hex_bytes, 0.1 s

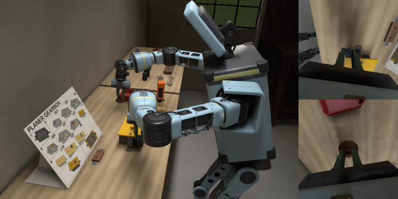R -151 736 1531, -1 100 0, 99 1 -17, 21. L -17 708 1054, -1 100 0, -95 -1 31, 20. Base. Camera 815, 2 44 90, 100 -4 0

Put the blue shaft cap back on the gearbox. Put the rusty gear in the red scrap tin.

9228187DB800800800FFF70986E7BB8038017D8FF0800800800
